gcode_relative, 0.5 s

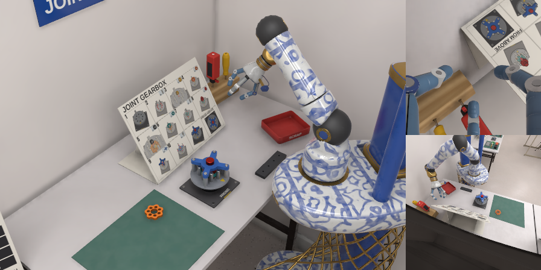R 227 -483 132, 63 -13 -76, 74 -20 65, 65, tips 0 -41 147, 35 21 147, -35 20 147. Base. Camera 662 1025 1148, -16 -77 -62, -98 20 0

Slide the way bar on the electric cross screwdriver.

G91 G1 X12.4 Y-45.9 Z-27.7 A6.2 B-5.3 C-17.7 S65.8
